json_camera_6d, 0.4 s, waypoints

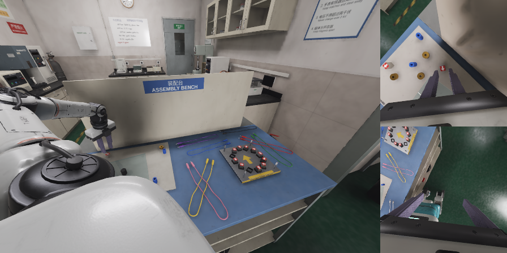R 311 78 -28, 0 85 53, 59 43 -68, 128. L -481 128 733, -19 79 59, 39 -49 78, 33. Base. Head 54 32. Camera 575, 0 -85 -53
{"right": {"position": [0.311, 0.078, -0.028], "rotation": [0.806, -0.313, 0.502, 0.592, 0.427, -0.684], "gripper": 0.128}, "left": {"position": [-0.481, 0.128, 0.733], "rotation": [-0.902, -0.376, 0.214, 0.389, -0.488, 0.781], "gripper": 0.033}, "base": [0.000, 0.000, 0.000], "head": [0.938, 0.558]}

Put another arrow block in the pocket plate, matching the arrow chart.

{"right": {"position": [0.311, 0.077, -0.028], "rotation": [0.806, -0.313, 0.502, 0.592, 0.427, -0.684], "gripper": 0.128}, "left": {"position": [-0.493, 0.142, 0.743], "rotation": [-0.911, -0.365, 0.192, 0.364, -0.493, 0.790], "gripper": 0.033}, "base": [0.000, 0.000, 0.000], "head": [0.937, 0.558]}
